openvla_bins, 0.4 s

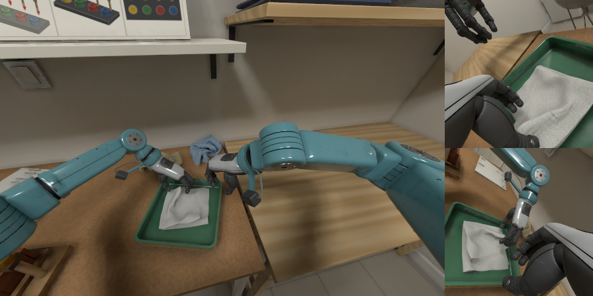R -5 108 415, -6 75 66, -79 -44 43, 30, tips 15 24 124, 21 68 125, 4 70 125. L -161 149 537, 2 79 61, -100 -3 8, 54, tips 15 -13 124, 21 -81 125, 4 -81 125. Base. Head -12 38. Camera 499, 0 -79 -62

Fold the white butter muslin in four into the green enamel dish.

128 128 128 128 128 128 79 128 128 128 128 128 128 128 128 128 128 136 135 128 128 128 143 128 128 128 128 128 128 128 128 128 128 128 128 128 128
